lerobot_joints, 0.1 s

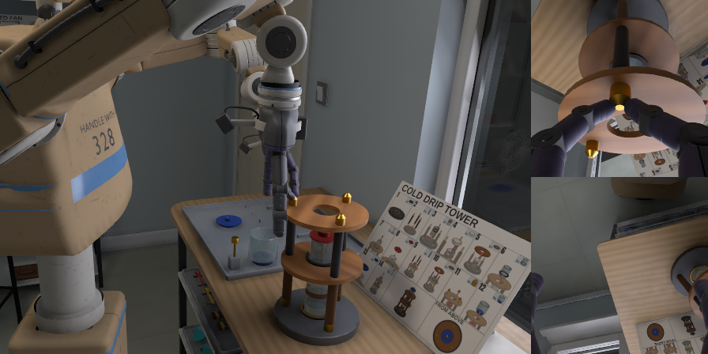R joints 125 22 -103 104 -84 31 80, 365 -185 410, 0 0 -100, 0 100 0, 126, tips 0 -74 146, 0 74 147. L joints 104 28 -102 109 -65 -8 52, 450 138 307, 34 -22 -91, 48 88 -3, 7, tips 0 12 145, 0 -11 146. Torso joints 662. Base. Camera 274 -857 687, 11 94 -33, 99 -10 5
{"right_j1.pos": 125.2, "right_j2.pos": 22.2, "right_j3.pos": -102.8, "right_j4.pos": 103.6, "right_j5.pos": -83.5, "right_j6.pos": 31.5, "right_j7.pos": 79.6, "right_grip.pos": 100, "right_thumb_x.pos": 0.0, "right_thumb_y.pos": -74.4, "right_thumb_z.pos": 146.1, "right_index_x.pos": 0.0, "right_index_y.pos": 73.7, "right_index_z.pos": 146.7, "left_j1.pos": 104.4, "left_j2.pos": 28.3, "left_j3.pos": -102.3, "left_j4.pos": 108.8, "left_j5.pos": -64.6, "left_j6.pos": -7.8, "left_j7.pos": 52.0, "left_grip.pos": 6, "left_thumb_x.pos": 0.0, "left_thumb_y.pos": 12.3, "left_thumb_z.pos": 145.3, "left_index_x.pos": 0.0, "left_index_y.pos": -11.3, "left_index_z.pos": 146.0, "t1.pos": 662.1, "forward.pos": 0.0, "left.pos": 0.0, "turn_left.pos": 0.0}

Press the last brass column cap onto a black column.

{"right_j1.pos": 125.2, "right_j2.pos": 22.2, "right_j3.pos": -102.8, "right_j4.pos": 103.6, "right_j5.pos": -83.5, "right_j6.pos": 31.5, "right_j7.pos": 79.5, "right_grip.pos": 100, "right_thumb_x.pos": 0.0, "right_thumb_y.pos": -74.4, "right_thumb_z.pos": 146.1, "right_index_x.pos": 0.0, "right_index_y.pos": 73.6, "right_index_z.pos": 146.8, "left_j1.pos": 103.5, "left_j2.pos": 28.3, "left_j3.pos": -102.6, "left_j4.pos": 108.5, "left_j5.pos": -64.1, "left_j6.pos": -8.5, "left_j7.pos": 51.5, "left_grip.pos": 12, "left_thumb_x.pos": 0.0, "left_thumb_y.pos": 14.8, "left_thumb_z.pos": 146.9, "left_index_x.pos": 0.0, "left_index_y.pos": -15.7, "left_index_z.pos": 147.6, "t1.pos": 662.0, "forward.pos": 0.0, "left.pos": 0.0, "turn_left.pos": 0.0}
